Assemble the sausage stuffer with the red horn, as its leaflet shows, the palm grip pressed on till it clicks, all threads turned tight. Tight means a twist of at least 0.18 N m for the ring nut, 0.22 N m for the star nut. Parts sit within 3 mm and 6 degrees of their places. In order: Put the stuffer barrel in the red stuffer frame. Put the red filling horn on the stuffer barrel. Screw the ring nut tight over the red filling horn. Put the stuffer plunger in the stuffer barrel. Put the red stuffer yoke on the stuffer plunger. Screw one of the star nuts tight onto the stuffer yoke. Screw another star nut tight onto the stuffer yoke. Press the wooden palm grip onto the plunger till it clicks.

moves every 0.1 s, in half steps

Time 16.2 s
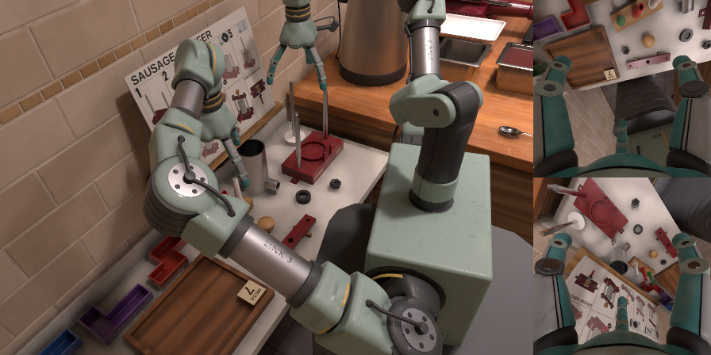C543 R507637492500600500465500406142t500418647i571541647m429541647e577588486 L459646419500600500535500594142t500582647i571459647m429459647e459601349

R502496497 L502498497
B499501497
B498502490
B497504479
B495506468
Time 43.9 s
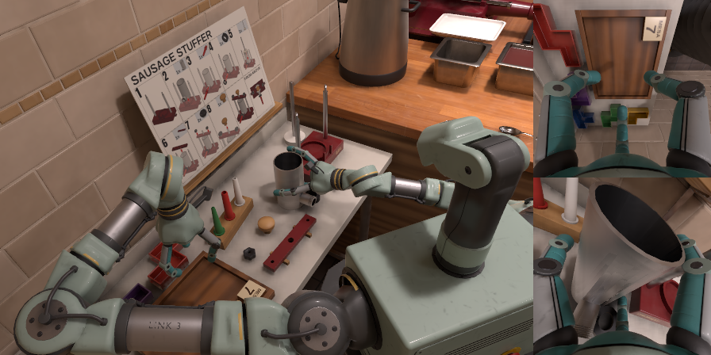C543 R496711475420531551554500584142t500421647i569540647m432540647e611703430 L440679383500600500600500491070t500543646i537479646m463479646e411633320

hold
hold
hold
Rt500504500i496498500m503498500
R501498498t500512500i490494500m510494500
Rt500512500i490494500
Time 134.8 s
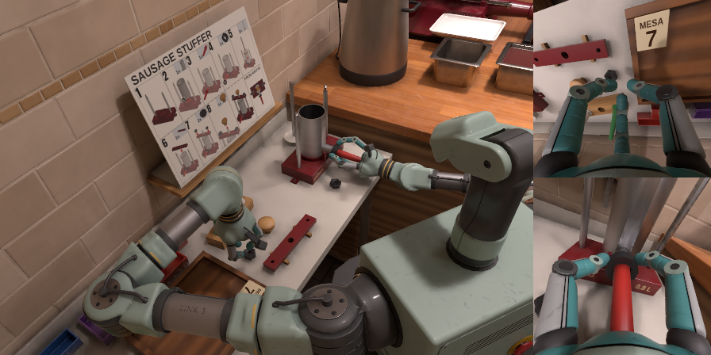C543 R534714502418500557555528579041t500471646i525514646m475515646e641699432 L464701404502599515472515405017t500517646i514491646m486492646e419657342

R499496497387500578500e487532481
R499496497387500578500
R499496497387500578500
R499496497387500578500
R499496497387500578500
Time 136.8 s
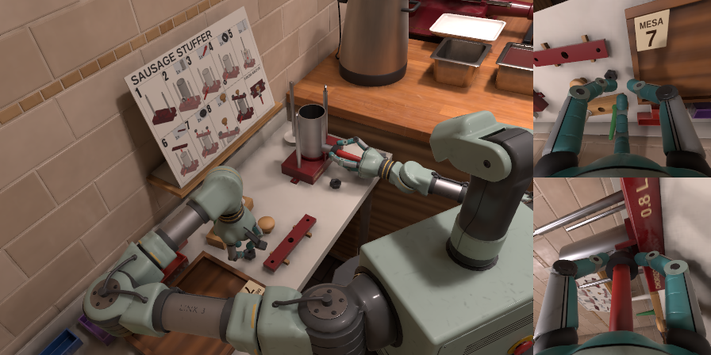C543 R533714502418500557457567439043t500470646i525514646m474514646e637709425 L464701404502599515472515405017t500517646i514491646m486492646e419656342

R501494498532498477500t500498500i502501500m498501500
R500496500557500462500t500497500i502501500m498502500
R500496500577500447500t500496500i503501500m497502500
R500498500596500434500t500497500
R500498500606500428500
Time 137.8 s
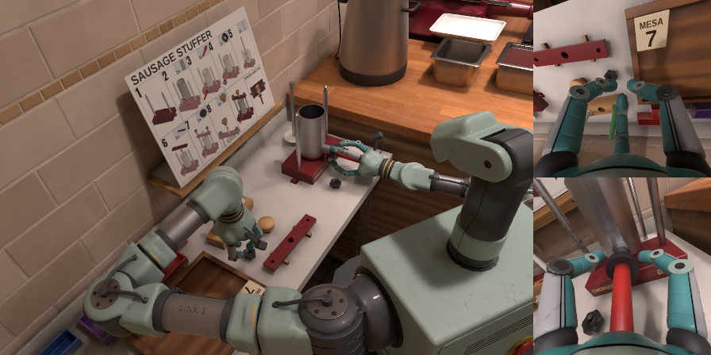C543 R533714502418500557534580550054t500465646i530517646m470517646e639704429 L464701404502599515472515405017t500517646i514491646m486492646e419657342

R499496497614500425500e504466526
R501498498613500422500
R499498497612500424500
R499498497613500422500
R501496498612500424500
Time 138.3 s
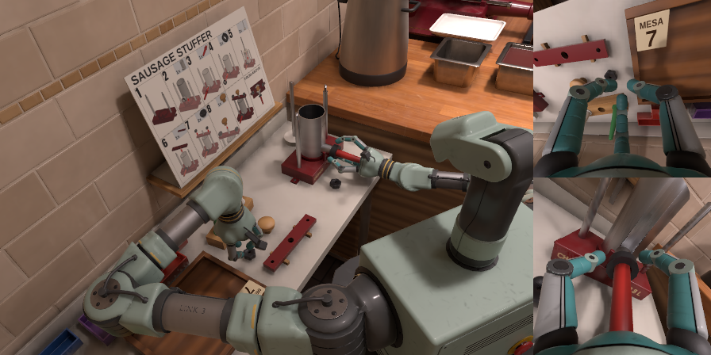C543 R533714502418500557556493582055t500465646i531517646m469518646e641698433 L464701404502599515472515405017t500517646i514491646m486492646e419657342

R500496500615500423500
R498498499612500424500
R498498499612500424500
R499496497609500427500
R499496497599500433500
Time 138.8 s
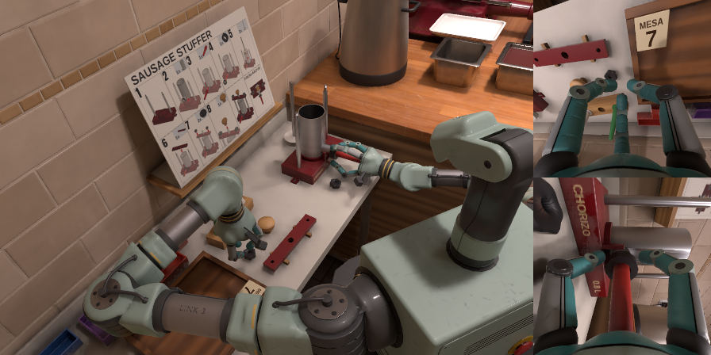C543 R533714502418500557522408533055t500465646i531517646m469518646e641695435 L464701404502599515472515405017t500517646i514491646m486492646e419657342

R499496497582500445500e495486511
R500498500552500464500
R500498500
R500498500507502494500
hold
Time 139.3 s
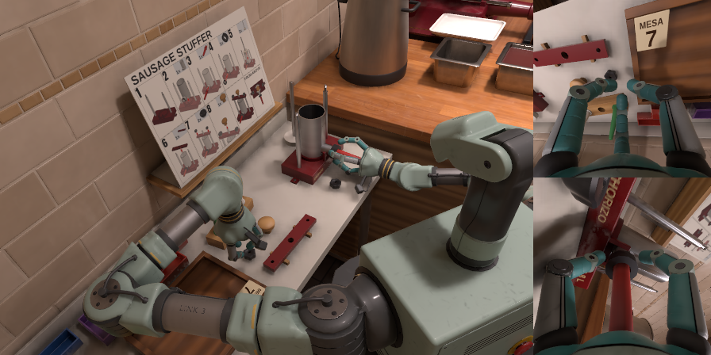C543 R533714502418500557502400503055t500465646i531517646m469518646e641693437 L464701404502599515472515405017t500517646i514491646m486492646e419657342

hold
hold
Rt500504500i497498500m503498500
Rt500511500i490495500m510494500
Rt500504499i494497499m506497499
Rt500499500i499499500m502499500
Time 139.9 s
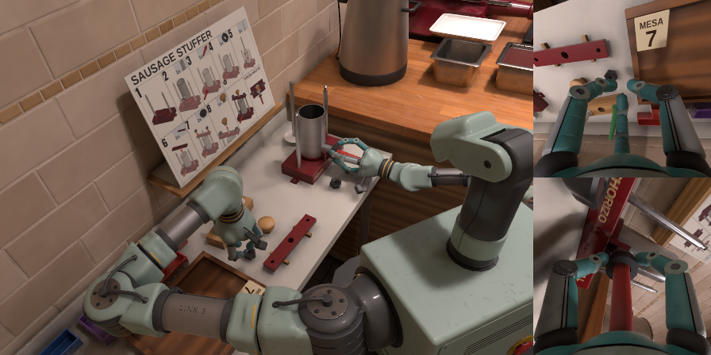C543 R533714502418500557502400503044t500470647i526515647m474515647e641693437 L464701404502599515472515405017t500517646i514491646m486492646e419657342

Rt500505498i495497498m506497498
Rt500514496i485492494m515491494
Rt500521493i476487489m524486489
Rt500520492i476486488m525486487
R499498497497500503500
R499498497486500511500
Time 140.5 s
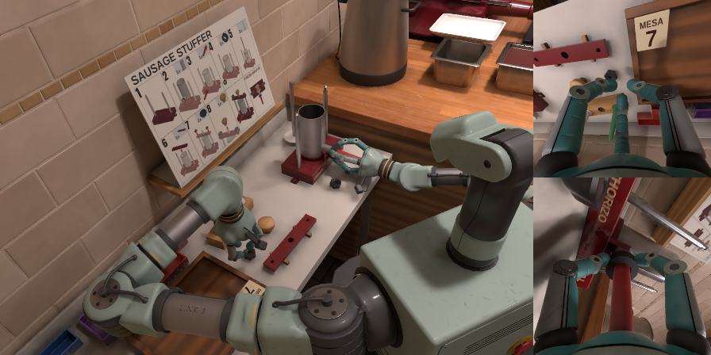C543 R533714502418500557503400504041t500471646i524514646m476514646e641693437 L464701404502599515472515405017t500517646i514491646m486492646e419657342

R499498497470500522500
R499498497445498539500
R499496497422498554500
R499496497404500566500
R499496497394500572500
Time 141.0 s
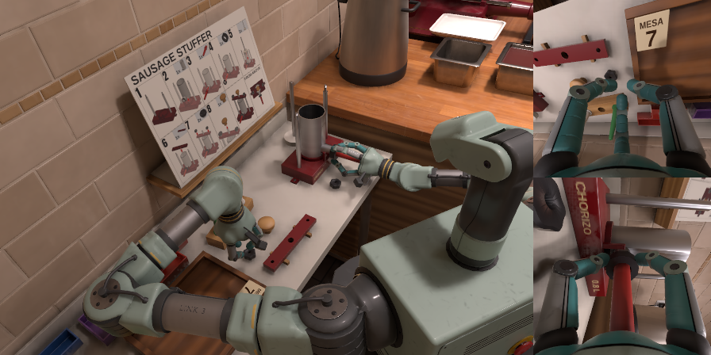C543 R533714502418500557526411537041t500472646i525514646m476514646e641695435 L464701404502599515472515405017t500517646i514491646m486492646e419657342

R499496497388500576500
R499496497387500578500e494514493
R499496497387500578500
R499496497388500576500
R499496497388500576500
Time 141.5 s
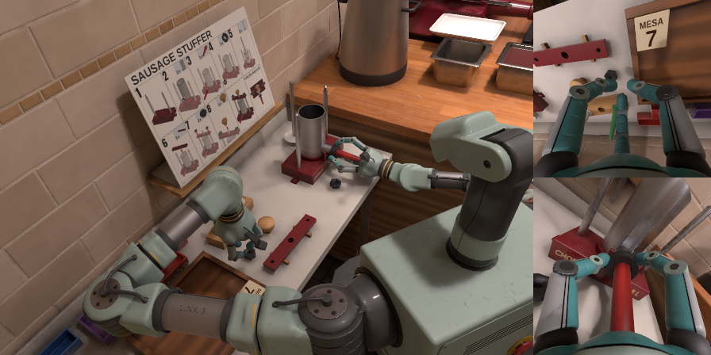C543 R533714502418500557557498582041t500472646i525514646m476514646e641698433 L464701404502599515472515405017t500517646i514491646m486492646e419657342

R499496497387500578500e491524485
R499496497387500578500
R499496497387500578500
R499496497387498578500
R499496497387498578500
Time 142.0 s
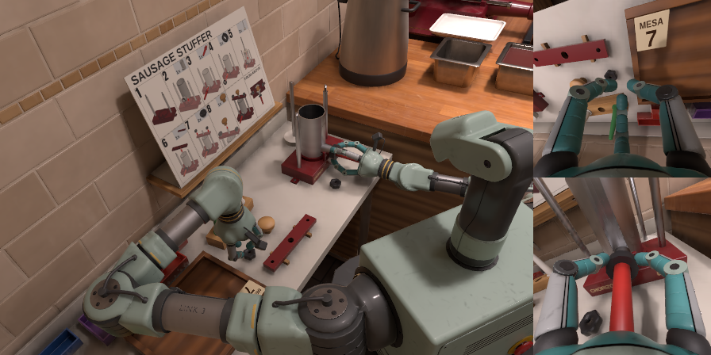C543 R533714502418500557531584545041t500472646i525514646m476515646e639704429 L464701404502599515472515405017t500517646i514491646m486492646e419656342

R499496497387500578500
R499496497388500576500
R498496499388500576500
R498496499391498575500i475488488m523486488
R500496500401498567500
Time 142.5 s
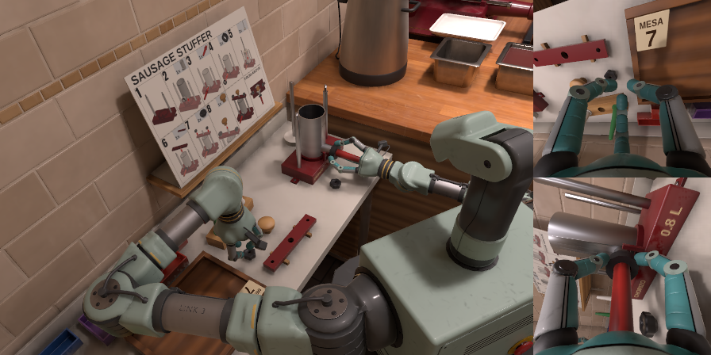C543 R533714502418500557476591466041t500471646i525514646m476514646e637709426 L464701404502599515472515405017t500517646i514491646m486492646e419656342

R500496500419500555500
R501496498449500534500
hold
hold
hold
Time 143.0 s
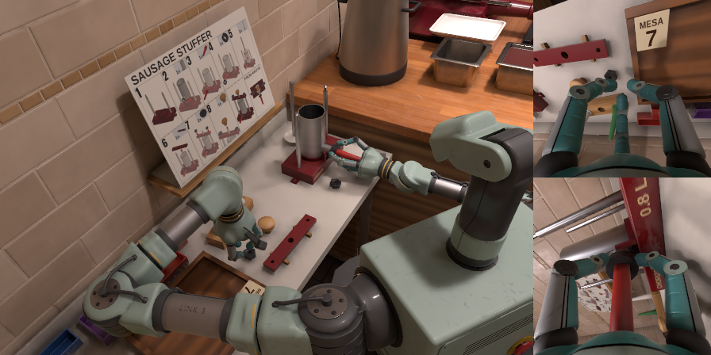C543 R533714502418500557456564437041t500472646i524514646m476514646e637709425 L464701404502599515472515405017t500517646i514491646m486492646e419656342

R499498497503500497500t500515495i481490492m518489492
R499498497510500493500t500505499i493496498m506496498
R499496497522498486500t500499500i501500500m499500500
R498496499535498476500t500498500i502501500m499501500
R498496499557500462500t500497500i503502500m498502500
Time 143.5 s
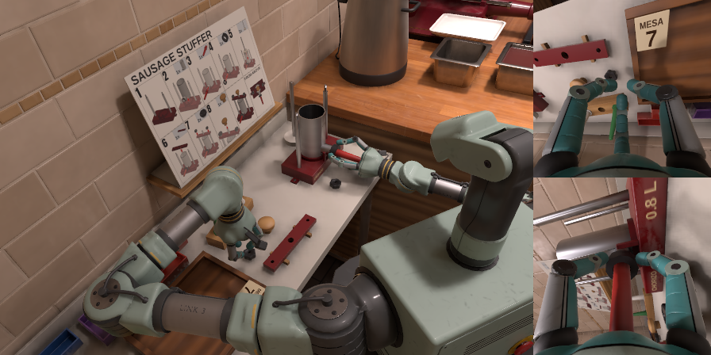C543 R533714502418500557463576446046t500469647i527516646m474515647e637709425 L464701404502599515472515405017t500517646i514491646m486492646e419656342

R498496499577500447500t500497500i503502500m497502500
R498498499596500434500t500496500i504502500m495504500
R499496502606500428500m496502500
R499498502612500424500
R500496500612500424500
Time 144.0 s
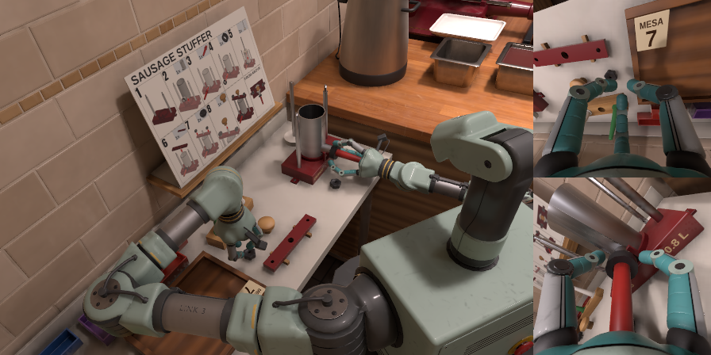C543 R533715502418500557508599512055t500464647i531518647m469518647e638708426 L464701404502599515472515405017t500517646i514491646m486492646e419656342

R498496499612500424500e507466528
R498494499614500425500
R498494499615500423500e505462528
R496496498615500423500
R498494499615500423500
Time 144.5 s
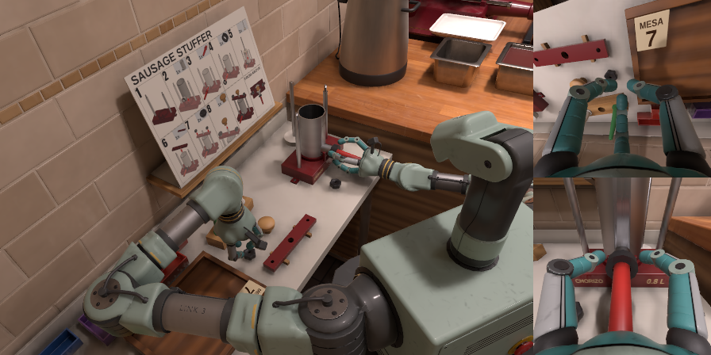C543 R533715502418500557552541575056t500464647i531518647m469518647e640701431 L464701404502599515472515405017t500517646i514491646m486492646e419656342

R496496498612500424500e498476519
R498494499612500424500
R498494499612500424500
R498494499615500423500
R496496498615500423500
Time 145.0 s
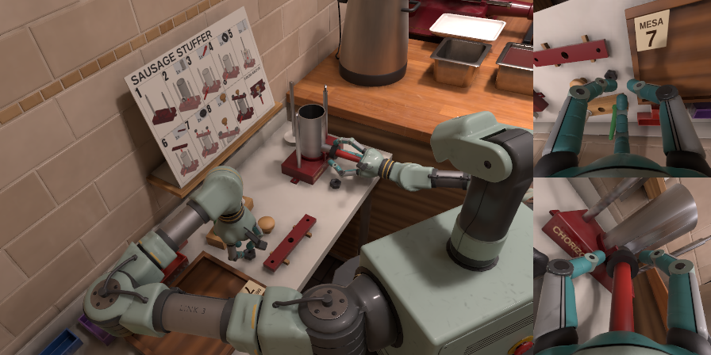C543 R533715502418500557550455574056t500464647i531518647m469518647e641696434 L464701404502599515472515405017t500517646i514491646m486492646e419657342

R496496498615500423500
R496496498611500426500
R498496499599500433500e494484513
R498496499582500445500
R498494499553500465500
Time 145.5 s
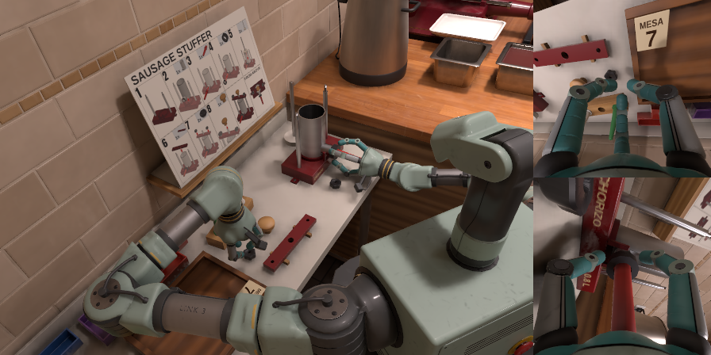C543 R533715502417500556507401511056t500464647i531518647m469518647e641693436 L464701404502599515472515405017t500517646i514491646m486492646e419657342

hold
R498496499510502493500
R498496499
hold
hold
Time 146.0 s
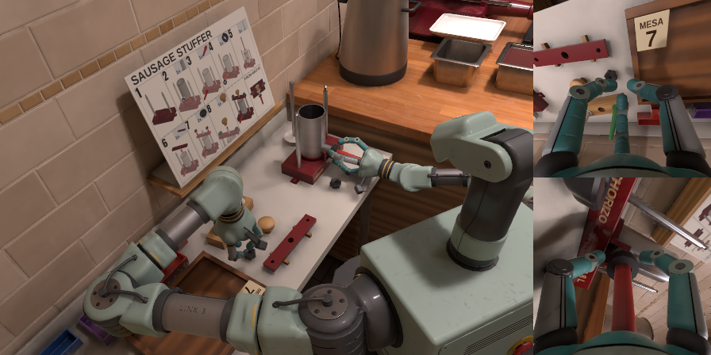C543 R533715502418500557503400504056t500464647i531518647m469518647e641693436 L464701404502599515472515405017t500517646i514491646m486492646e419657342

hold
R496494500t500504500i497498500m504498500
R496494500499500502500t500512500i490494500m510494500
R496494500487500509500t500505499i494496498m507496498
R496494500468500521500t500501500i498499500m503499500
R496494500443500538500t500507498i493496498m508495497
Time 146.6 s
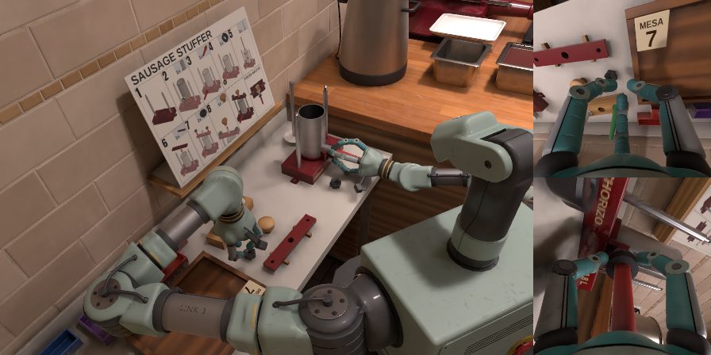C543 R533714502418500557510401514046t500469647i527515646m474516647e641693436 L464701404502599515472515405017t500517646i514491646m486492646e419657342

R496494500422500554500t500515495i483491494m517490493e493508497
R496494500403500568500t500522491i475486487m525485487
R496494500391500575500
R496494500384500579500i476487488
R497494501384500581500m524485487
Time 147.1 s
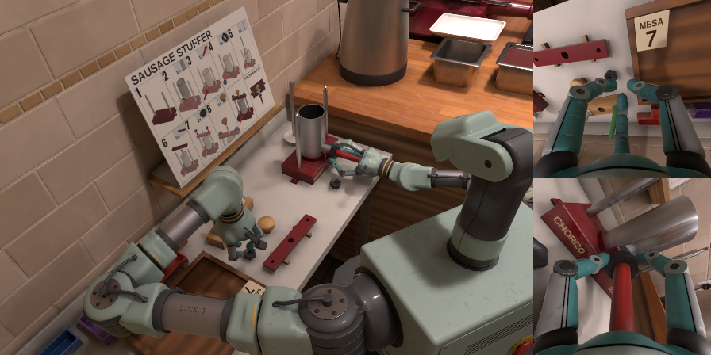C543 R533714502418500557550451572042t500471646i525514646m475515646e641696435 L464701404502599515472515405017t500517646i514491646m486492646e419656342

R497494501384500581500
R497494501384500581500
R496496500384500581500e490522489
R496496500382500580500
R496496500382500580500
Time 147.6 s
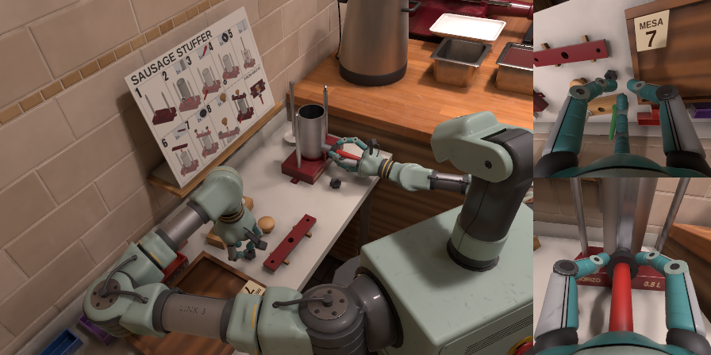C543 R533714502418500557549550571042t500471646i525514646m475515646e640700432 L464701404502599515472515405017t500517646i514491646m486492646e419657342

R496494500382500580500
R496496500384500581500
R496496500384500581500
R496496500384500581500i476488488m524484487
R496496500384500579500
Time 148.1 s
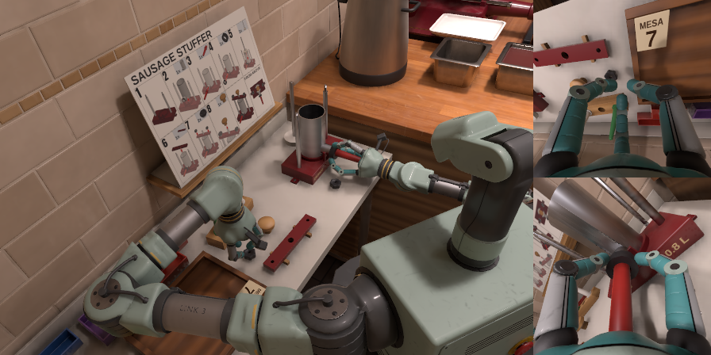C543 R533714502418500557506599509042t500471646i525514646m475515646e638708427 L464701404502599515472515405017t500517646i514491646m486492646e419657342

R496496500394498572500
R496496500406498565500
R496496500426498550500
R496496500443500538500
R497496501462500525500i475489488m522482488
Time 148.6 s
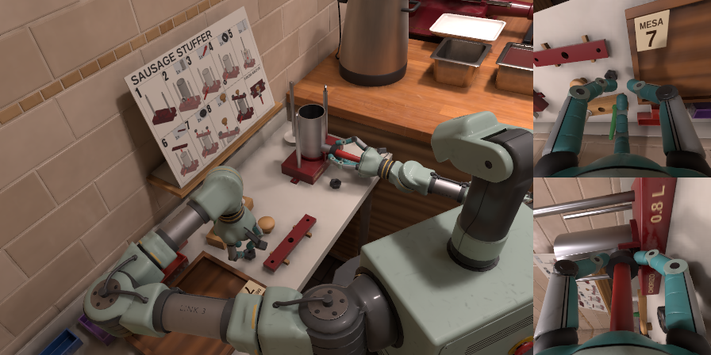C543 R533714502418500557463577447041t500472646i527512646m477517646e637709426 L464701404502599515472515405017t500517646i514491646m486492646e419657342

R497496501475500517500i474491488m520481488
hold
Ri472493488m519479487
hold
hold
R497496501500500500500i472494488m519478487
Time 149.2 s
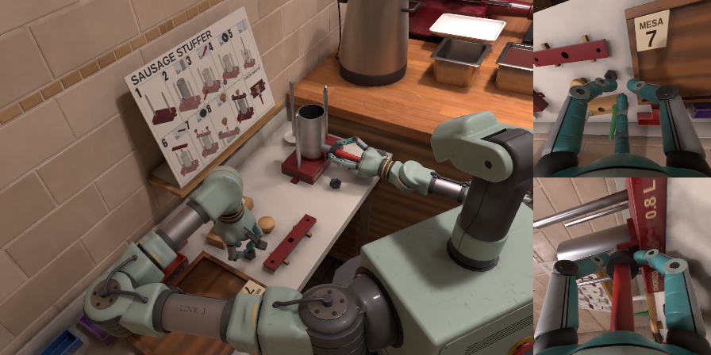C543 R533714502418500557460571442041t500472646i527512646m477516646e637709426 L464701404502599515472515405017t500517646i514491646m486492646e419657342

R498496504503500499500
R498496504503500497500i471495488m518477487
hold
R498496504501500498500
hold
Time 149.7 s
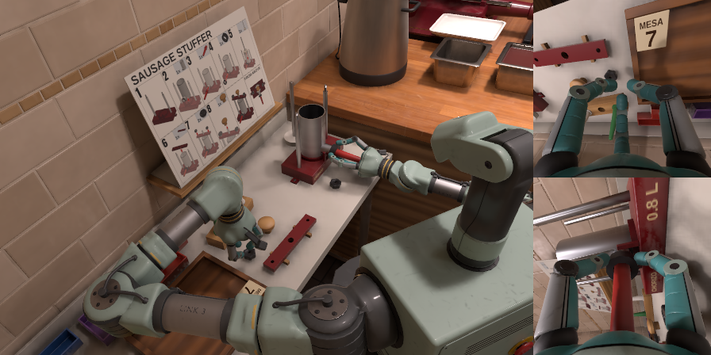C543 R533714503418500557462574444041t500472646i525513646m475514646e637709426 L464701404502599515472515405017t500517646i514491646m486492646e419657342

hold
hold
R499496502503500499500t500510497i486496495m511490495
R500496500505500498500t500501500i500499500m501500500
Rt500498500i501500500m499501500
R503496499503500499500t500497500i502501500m498501500
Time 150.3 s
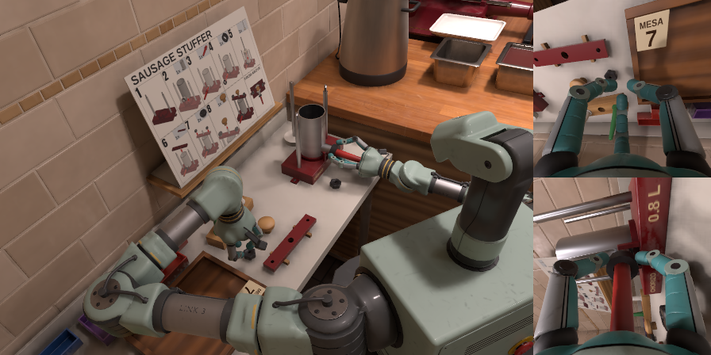C543 R533714502418500557463576446045t500470647i527514647m474516647e637709425 L464701404502599515472515405017t500517646i514491646m486492646e419657342

R512496492503500497500t500497500i502502500m497501500
R526496481510500493500t500495500i504503500m495502500
R542496471523500484500
R552496462539500474500i502502500
R558496461548500467500
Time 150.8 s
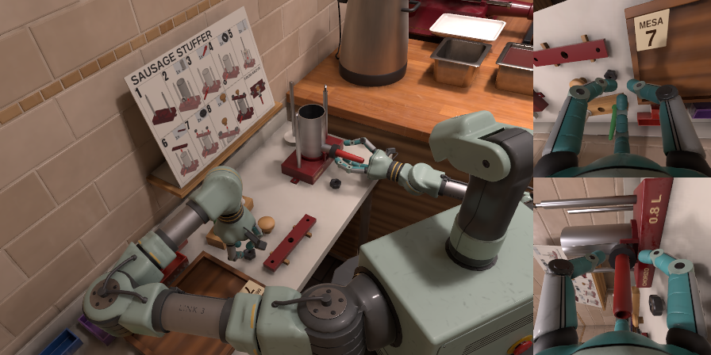C543 R540714498418500557472586459055t500465647i531517647m469518647e644708423 L463701404502599515472515405017t500517646i514491646m486492646e419656342

R558496461553500465500
R556496460553500465500
R554498459553500465500
R550498463547500469500
R543498469539500474500
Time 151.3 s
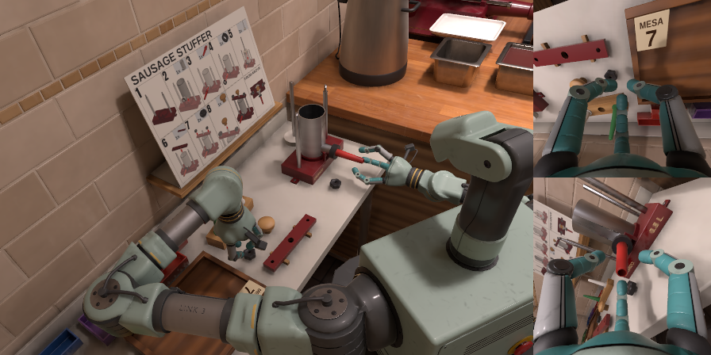C543 R552714490418500557496600494056t500464647i531518647m469518647e656707415 L464701404502599515472515405017t500517646i514491646m486492646e419656342

R531496477529500480500
R521496483522500486500
R512496488515498491500
hold
R504496495503500499500
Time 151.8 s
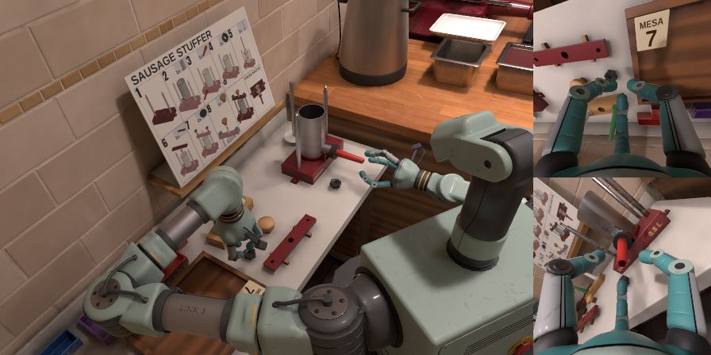C543 R555714487418500557505600507056t500464647i531518647m468518647e659708410 L464701404502599515472515405017t500517646i514491646m486492646e419657342

hold
hold
hold
R504492495497494492500m501500500
R508488488494488484500
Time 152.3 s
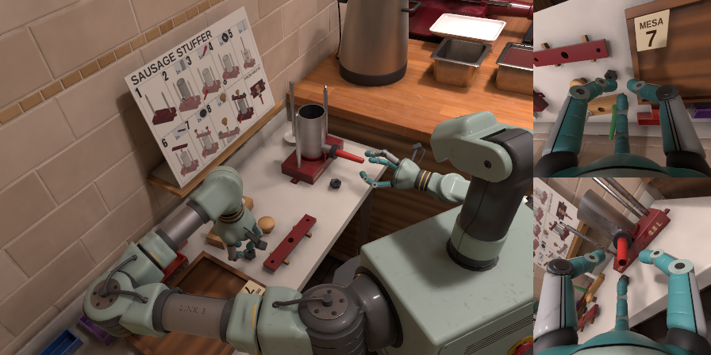C543 R556714486417502555507600507056t500464647i531518647m469518647e660707411 L464701404502599515472515405017t500517646i514491646m486492646e419657342

R513482482492484479500
R513484471490482478500
R511484461492482479500
R511482452492482479500
R512482444492484479500
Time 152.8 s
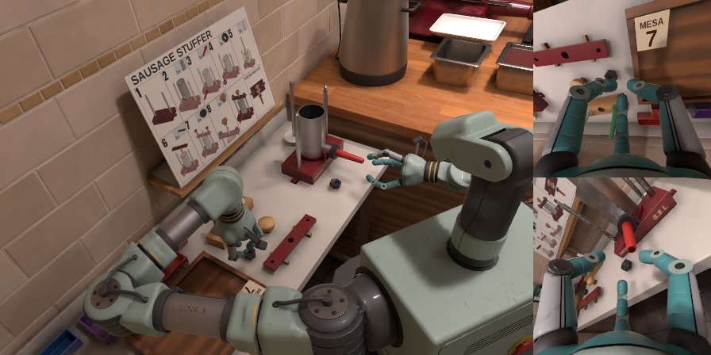C543 R558711479412518544522598502055t500464647i531518647m469518647e669683422 L464701404502599515472515405017t500517646i514491646m486492646e419657342

R514480440491484481500
R520480437491484481500
R524480434492482483500
R530478435492482483500
R535478434494482484500
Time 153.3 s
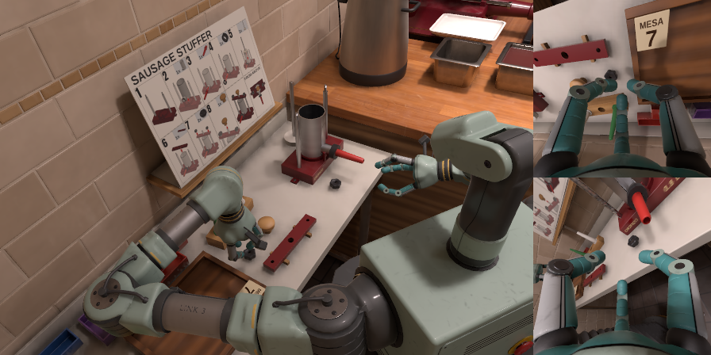C543 R562708466411532532534594500055t500464647i531518647m469518647e675663424 L464701404502599515472515405017t500517646i514491646m486492646e419656342

R540476437494482484500
R545476441495484487500
R549476446494486489500
R553478447494486489500e537460453
R564474446494484489500
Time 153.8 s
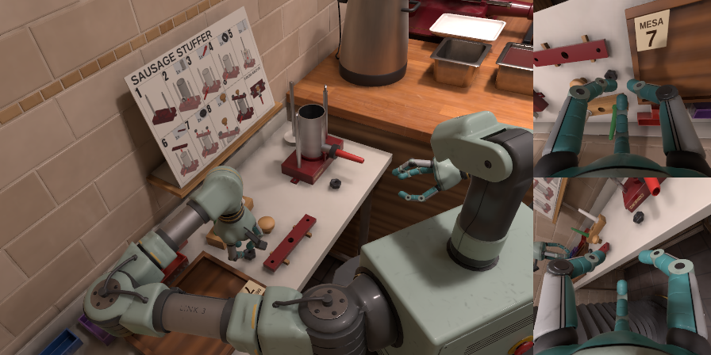C543 R572703453411541521542591501055t500464647i531518647m469518647e682650417 L464701404502599515472515405017t500517646i514491646m486492646e419657342

R573476446495484487500
R573476452496486489500
R559482463497488492500
R537488477
Re508500488
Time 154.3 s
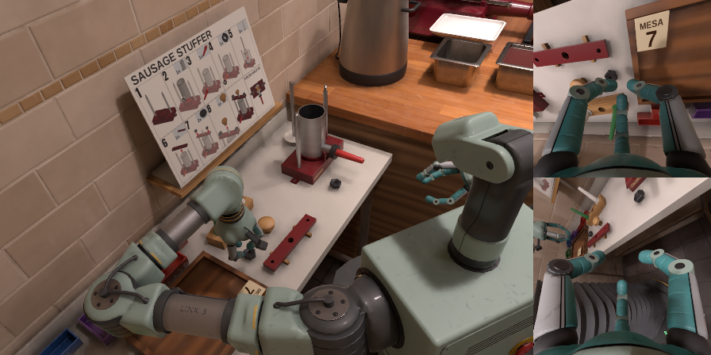C543 R585700445413547512548588503055t500464647i531518647m469518647e692653400 L464701404502599515472515405017t500517646i514491646m486492646e419657342

hold
hold
R499496497
hold
hold
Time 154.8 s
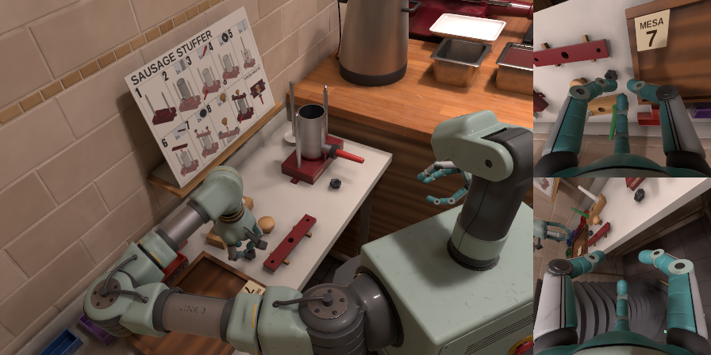C543 R585700445413547512548588503055t500464647i531518647m469518647e692653399 L464701404502599515472515405017t500517646i514491646m486492646e419656342

hold
R501490498e499492506 L499490497
R499476497e497476505 L499478497e501482503
R499460497e497460505 L501460498e501464503
R499444497e497446505 L501444498e500448504
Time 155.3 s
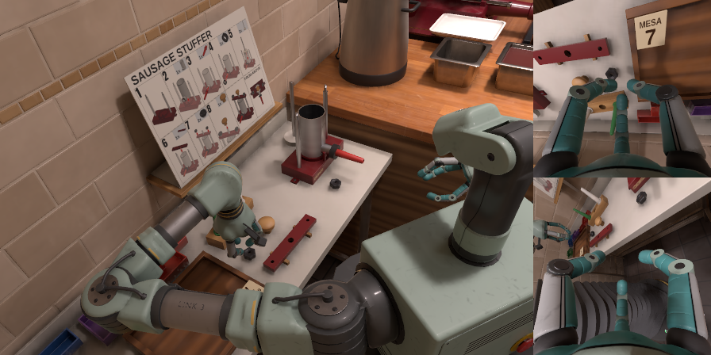C543 R585696445413547512548588502055t500464647i531518647m469518647e692650399 L464697404502599515472515405017t500517646i514491646m486492646e419654342

R501432498e498442504 L501432498e500438504
R501432498e499442502 L501432498e500438504
R499438497e498444504 L499438497e501444503
R499440497e497444505 L499442497e501446503
R500444496e497442505 L499444497e501448503
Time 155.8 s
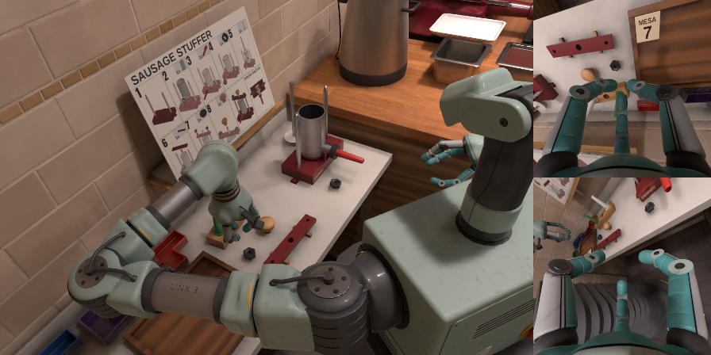C543 R585683445413547512548588502055t500464647i531518647m469518647e692638399 L464683404502599515472515405017t500517646i514491646m486492646e419641342

R500442496e497442505 L501444498e501446503
R500444496e497444505 L502444496e501446503
R499446497e497446505 L502448496e501448503
R501446498e497448505 L499448497e501450503
R501450498e497448507 L499450497e501454503
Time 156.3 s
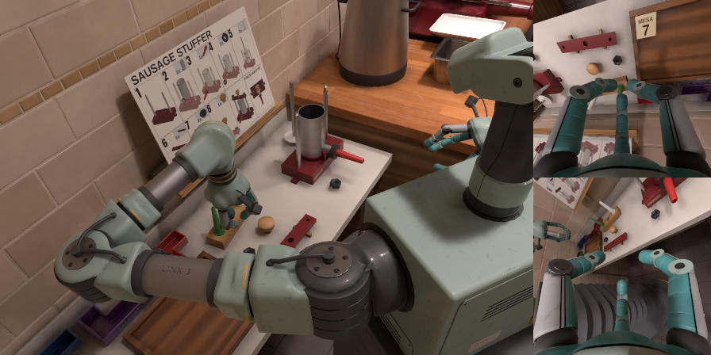C543 R585671445413547512548588503055t500464647i531518647m469518647e692627399 L464672404502599515472515405017t500517646i514491646m486492646e419629342

R499458497e496448509 L499458497e501460503
R499472497e496460509 L501474498e502472501
L501488498
hold
hold
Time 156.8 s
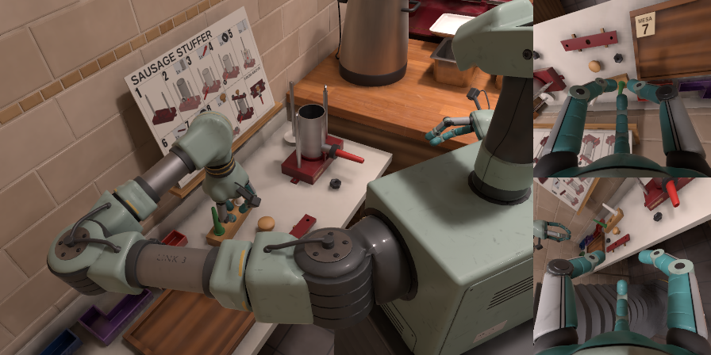C543 R585667445413547512548588502055t500464647i531518647m469518647e692619400 L464668404502599514472515405017t500517646i514491646m486492646e419623342

hold
hold
hold
B501498504
B504494513
B507489526
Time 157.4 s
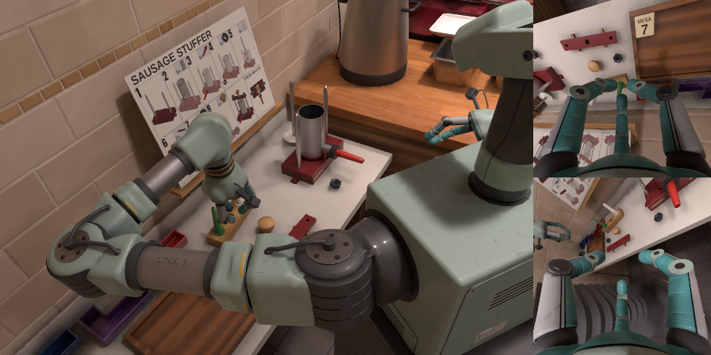C543 R584667446413547511548588503055t500464647i531518647m469518647e692619402 L463668403502599515473515405017t500517646i514491646m486492646e419623341

B511484539
B515479551
B518474561
B521471569
B523469575
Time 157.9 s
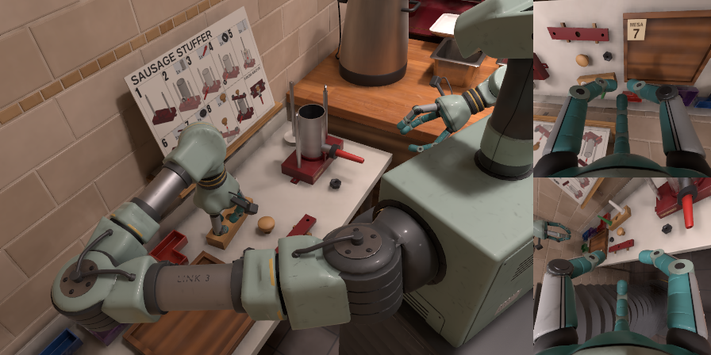C543 R569667460412547494546588512055t500464647i531518647m469518647e683619438 L459668396499599515492515401017t500517646i514491646m486492646e428623326

B524468579
B524468580
B523468578
B522470573
B520473566
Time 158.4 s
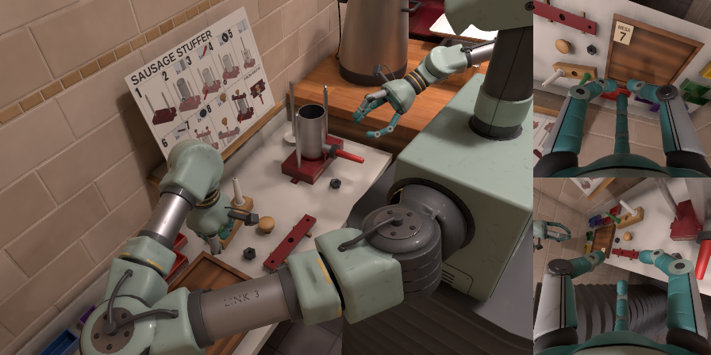C543 R543667476417547470541588524055t500464647i531518647m469518647e659619485 L455668383495599514519515403017t500517646i514491646m486492646e444623307

B517476558
B513480548
B510485536
B506491522
hold
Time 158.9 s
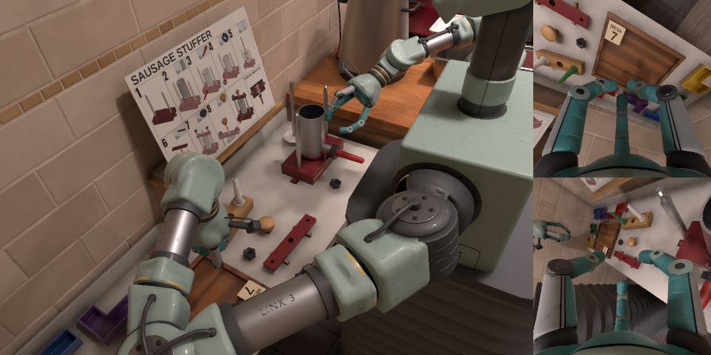C543 R527667481423547457537588531055t500464647i531518647m469518647e640619508 L455668376493599513534515407017t500517646i514491646m486492646e456623298

hold
hold
hold
hold
hold
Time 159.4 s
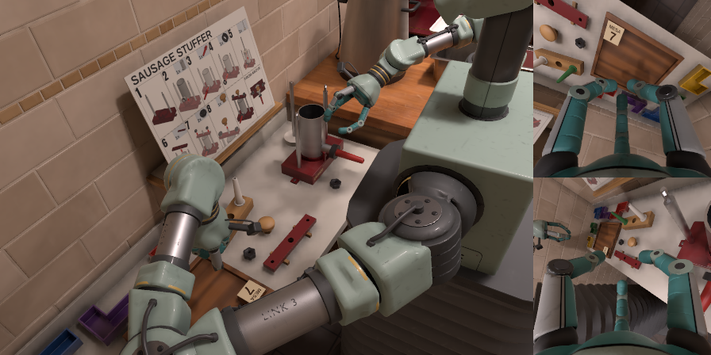C543 R527667480423547457537588531055t500464647i531518647m469518647e640619509 L455668375493599513534515407017t500517646i514491646m486492646e456623298

E489506
E464519
E432536
E408549
E404552
